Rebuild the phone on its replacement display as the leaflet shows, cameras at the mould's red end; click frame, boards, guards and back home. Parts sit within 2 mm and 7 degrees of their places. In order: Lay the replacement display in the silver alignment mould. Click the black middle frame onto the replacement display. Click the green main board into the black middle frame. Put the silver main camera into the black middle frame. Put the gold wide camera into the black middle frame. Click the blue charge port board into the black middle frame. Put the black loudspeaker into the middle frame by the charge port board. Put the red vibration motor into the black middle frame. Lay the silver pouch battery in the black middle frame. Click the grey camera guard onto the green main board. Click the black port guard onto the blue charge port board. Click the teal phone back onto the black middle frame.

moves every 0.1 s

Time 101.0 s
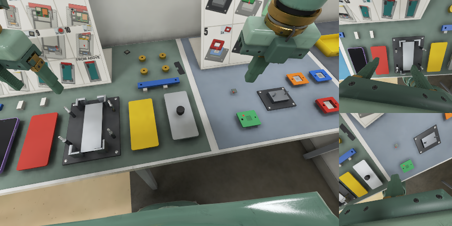C559 R547567314500600500600500490000e616519290 L426568307500600500600500490087e374508256

B507443486
B507448487
B506458489
B504470492
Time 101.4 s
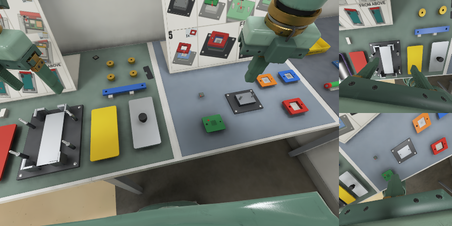C559 R547568314499600500600500490000e615519290 L426567307500600500600500490087e373508256

B502484496
hold
hold
hold
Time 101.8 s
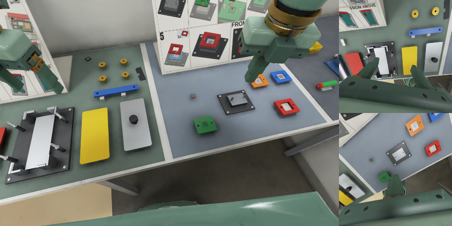C559 R547567314500600500600500490000e616519290 L426568307500600500600500490087e374508257

hold
hold
hold
hold
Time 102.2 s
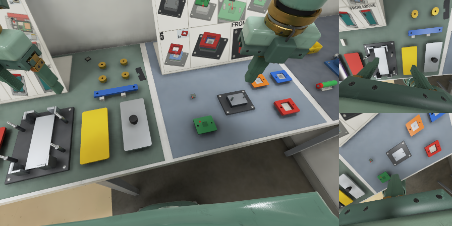C559 R547567314500600500600500490000e616519290 L426567307500600500600500490087e374508257

hold
L502499501500501500496
L512500512500508500500
L524500524500516500500
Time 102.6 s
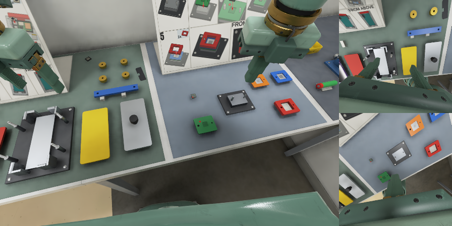C559 R547567314500600500600500490000e616519290 L428567309500600500599500486083e376508259

L533500533500521500500
L538500538500524500500
L540500539501526500500
L540500540501526500500
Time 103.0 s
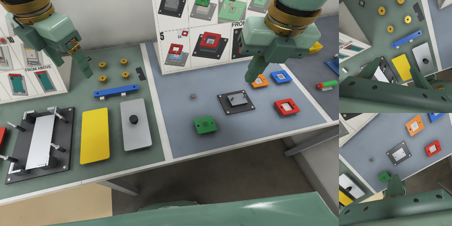C559 R547567314500600500600500490000e615519290 L443568325499600500588500453083e389508277

L539500540501526500500
L540500540501526499500
L540500540501526500500
L539500539501526500500
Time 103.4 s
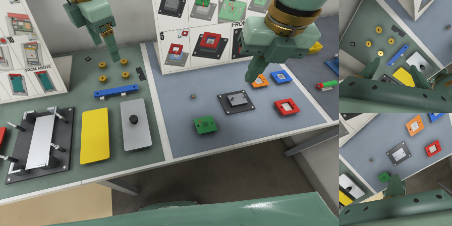C559 R547567314500600500600500490000e615519290 L459568342499600499564500424083e408512291

L536505537501524500500
L531511531501521500500
L519521519502513500500
L508529508
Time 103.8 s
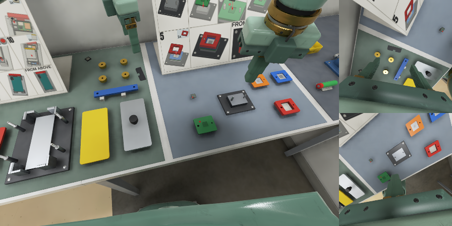C559 R547567314500600500600500490000e615519290 L472572354499600499540500408083e427519298

L501534502
L500534500
L500532500
L500528499
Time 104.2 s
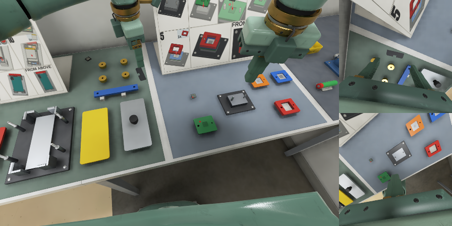C559 R547567314500600500600500490000e615519290 L472587355499600500539501408083e427528299

L500517499500500499500
hold
hold
hold
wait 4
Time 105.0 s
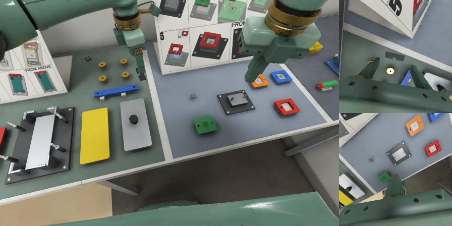C559 R547567314500600500600500490000e615519290 L472591355500600500539500408083e426531299

L500510500
L500520501
L500525501500501501500
L500524501
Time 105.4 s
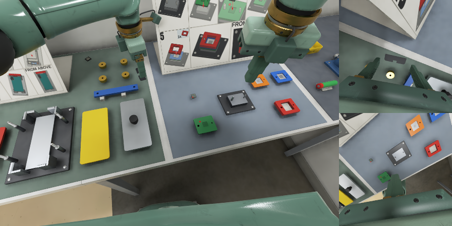C559 R547567314500600500600500490000e616519290 L472598356499600500539500408083e428535299

L500520500
L500514500e501505499
L500507499
L500502499
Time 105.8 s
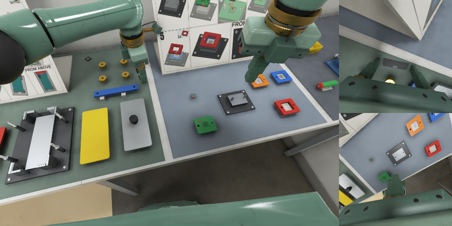C559 R547567314500600500600500490000e615519290 L472605356499600500538501408082e429538300

hold
L500501499500500500497
hold
L500501500500500500497
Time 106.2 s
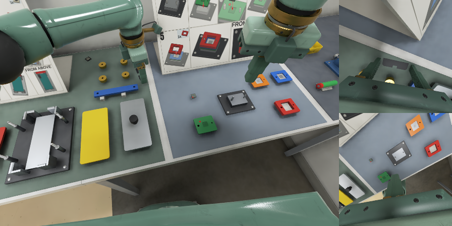C559 R547567314500600500600500490000e615519290 L472605356499600500538501408079e429538300

hold
L500501500500500500497
hold
L500501499500500500497
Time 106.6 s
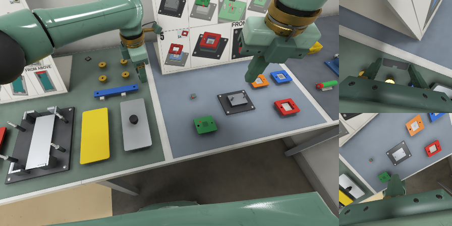C559 R547567314500600500600500490000e615519290 L472605356499600500539501408073e429538300

hold
L500501499500500500497
hold
L500501499500500500497
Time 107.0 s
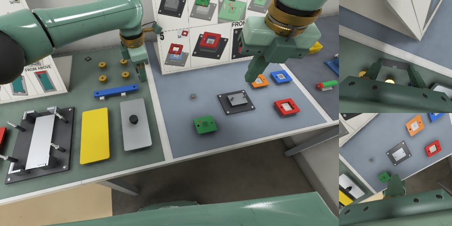C559 R547567314500600500600500490000e615519290 L472605356499600500539501408068e429538300

hold
hold
L500488500500500500496
L500474500
L499461500
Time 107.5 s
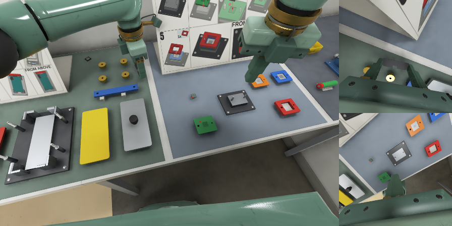C559 R547567314500600500600500490000e615519290 L472598356499600500539501408067e428535299

L499456499
L500454499
L500454499
L500454499
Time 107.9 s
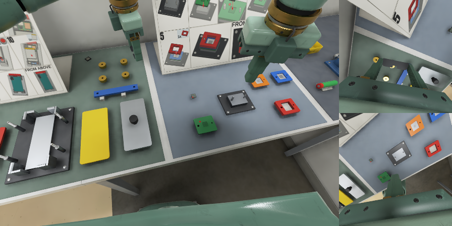C559 R547567314500600500600500490000e615519290 L472578356499600500539501408067e427525299

L500456498500499500500
L501465490500491500500e498473496
L503477481499481500500
L503489473499473500500
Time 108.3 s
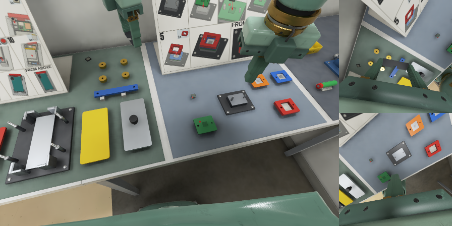C559 R547568314500600500600500490000e615519290 L473565351499600501555501417067e425514297

L503498469499468500500
L504502467499465500500
L504503466499465500500
L504502465500465500500
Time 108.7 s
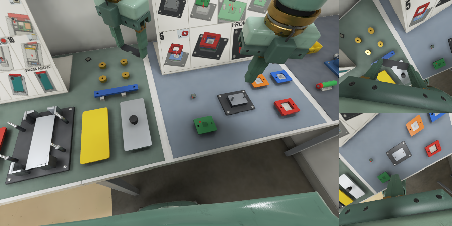C559 R547568314500600500600500490000e615519290 L475566337499600501589501454067e419506293

L503502466500465500500
L504502466499465499500
L504502466499466499500
L504502468499468500500
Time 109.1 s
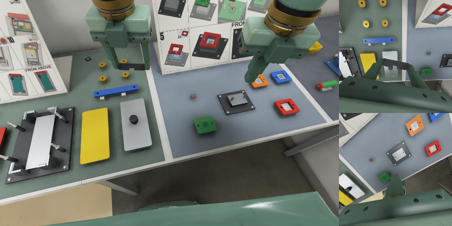C559 R547568314500600500600500490000e615519290 L477567323499600501600501503067e415497288

L503502472499471500500
L502501482499482500500
hold
hold
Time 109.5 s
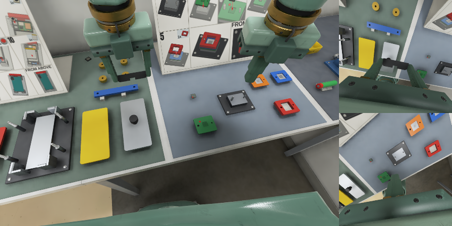C559 R547568314500600500600500490000e615519290 L477567317499600500597501524067e416492286

hold
B500501501
B499508511
B497521528
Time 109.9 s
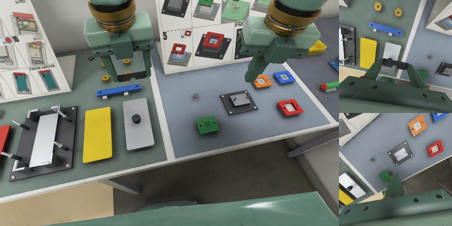C559 R547568314499600500600501490000e616519289 L477567317498600500597502524067e416492287

L496500499501500499500 B495532544
B494537551
B495534547
B497525534
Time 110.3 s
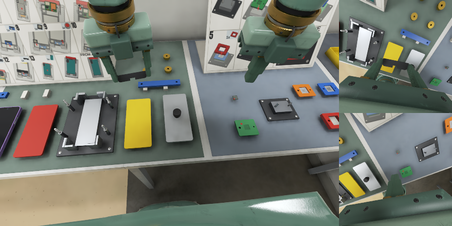C559 R547567314500600500600500490000e619519289 L477567317500600501597500524067e419492287

B499513518
B500512516
B501522530
B501534544
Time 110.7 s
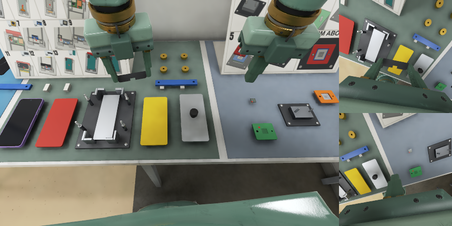C559 R547568314499600500600501490000e617519288 L477567317498600500597501524067e417492287

B501538550
L498500499 B501534545
B501522530
B501511515
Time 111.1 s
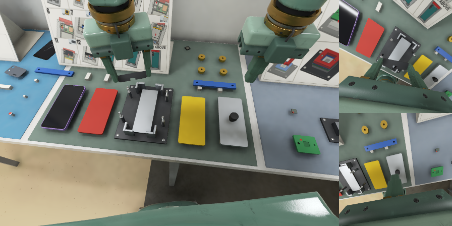C559 R547567314500600500600500490000e617519290 L477568317500600501597500524067e417493286

B502513518
B505525532
B507535546
B507537550
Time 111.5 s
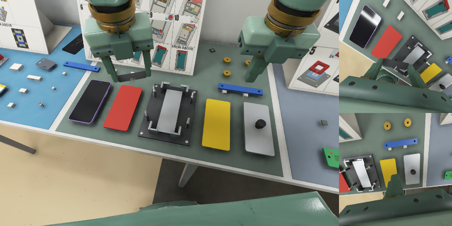C559 R547567314500600500600500490000e620519287 L477568317499600500597500524067e420492287

B506532544
B505520527
B503510514
B505514519
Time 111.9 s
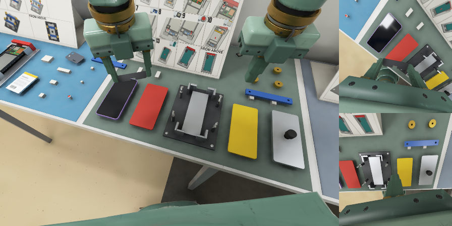C559 R547568314500600500600500490000e616519289 L477567317499600500597501524067e416492286

B510526535
B514535547
B514536548
B511529539
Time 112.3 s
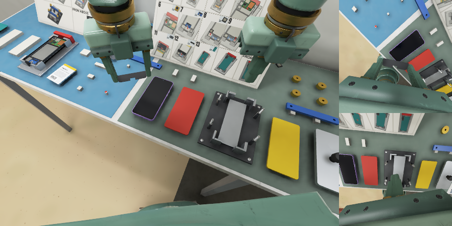C559 R547567314500600499600500490000e620519287 L477568317500600500597500524067e419492286

B506516522
hold
hold
hold
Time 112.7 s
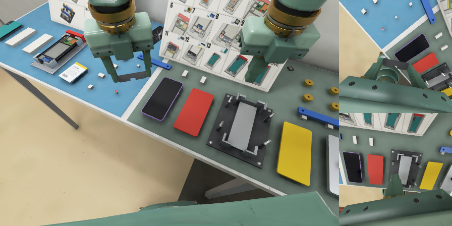C559 R547568314500600500600500490000e615519290 L477567317499600500597501524067e415492286

hold
hold
hold
R517500495500505500540
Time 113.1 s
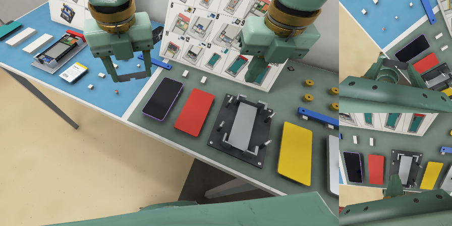C559 R547568314500600500599500490000e615519290 L477567317499600500597501524067e415492286

R534500491500511500540
R546499488500515500540
R551499487500516500540
R553500487499517500540
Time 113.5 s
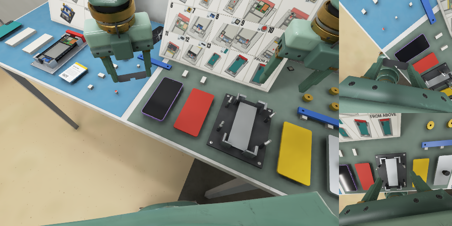C559 R567567309499600500595501468086e628522275 L477567317499600500597500524067e415492286

R554500488499517499529
R553501493500518499500
R552502498500519499500
R548502505499518499500
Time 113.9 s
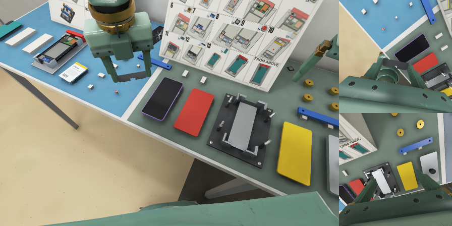C559 R589568307499600500583501444104e636528255 L477567317499600500597500524067e415492286

R546502512499516499500
R543503522500511499500
R541505531500506499500
R535505541500504498500
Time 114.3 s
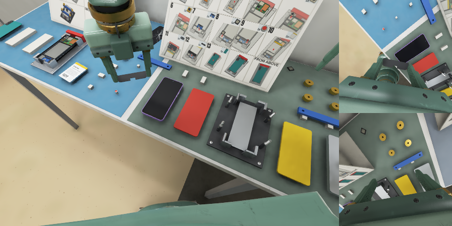C559 R607570318499600499574500433104e637529252 L477567317499600501597501524067e415492286

R529506547500503498500
R523506550501502499500
R521506551501502499500e485492539
R519507551501502499500e481491541
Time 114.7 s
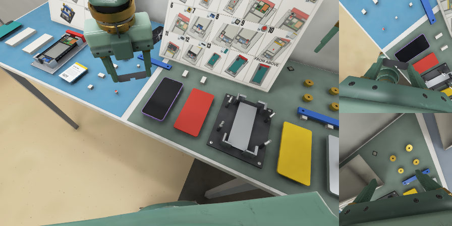C559 R617573339499600498571499430104e632527267 L477568317499600501597501524067e415492286

R517511548501502499500
R511519539501502499500
R505525528
R501529517
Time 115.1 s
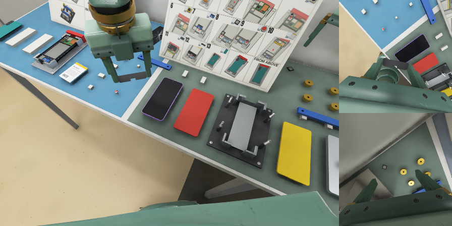C559 R621582354499600498569499428104e624527281 L477568317499600500597501524067e416493286

R498531510
R497531507
R497527505
R497516503
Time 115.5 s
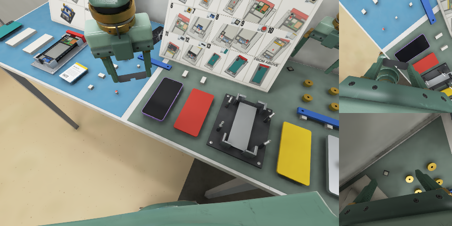C559 R619594356499600498569499428104e622532285 L477568317499600500597501524067e415493286

hold
hold
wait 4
R499499499
hold
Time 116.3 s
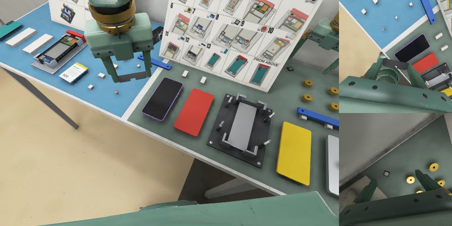C559 R619595357499600499569500428104e621533285 L477568317499600500597501524067e415493286

hold
hold
R501513499500501499500
R502525499500503499500
R502527499
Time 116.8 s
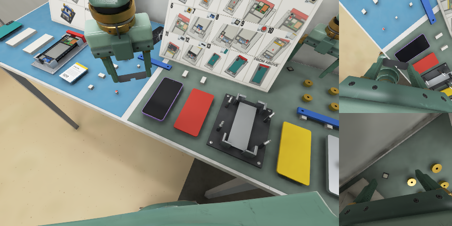C559 R619600357500600498568499427104e621535285 L477568317499600500597501524067e416493286

R501520499501501500500
R500511499
hold
hold
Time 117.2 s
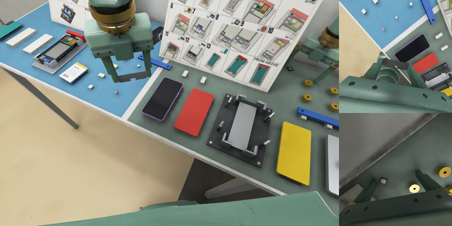C559 R620606356500600500567500426104e621538285 L477568317499600501597500524067e416493286

hold
hold
R500501499499500500497
hold
R501501499500500499497
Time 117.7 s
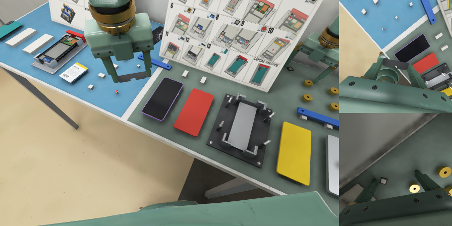C559 R620606356499600499567500426101e621538285 L477568317499600500597500524067e416493286

R501501499500500499500
R501501499499500499497
hold
R501501499500500499497
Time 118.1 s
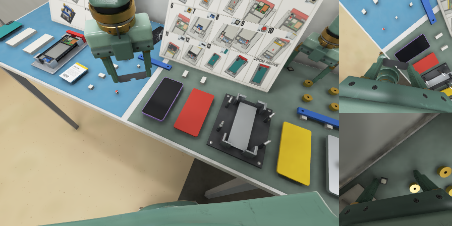C559 R620606357500600499567500426095e621538285 L477568317499600500597500524067e416493286

hold
R501501499499500500497
hold
R501500499499500499497
